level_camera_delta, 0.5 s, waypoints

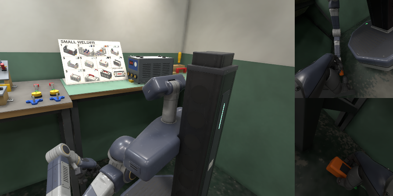R -271 1060 956, 0 100 0, -69 0 72, 36, tips 16 19 124, 20 70 126, 4 69 125, -12 69 121, -28 68 109. L -247 652 604, 0 100 0, -65 0 -76, 16, tips 17 -25 106, 17 -69 107, 7 -43 74, -10 -41 66, -21 -39 60. Base. Camera 1104, 2 34 94, 100 -5 0

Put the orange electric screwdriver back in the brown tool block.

R500466500500500500485t501534489i500480494m500490497r500497499l500499500 L500500500500500500501t500500500i500500500m500500500r500500499l500500500 B500500500
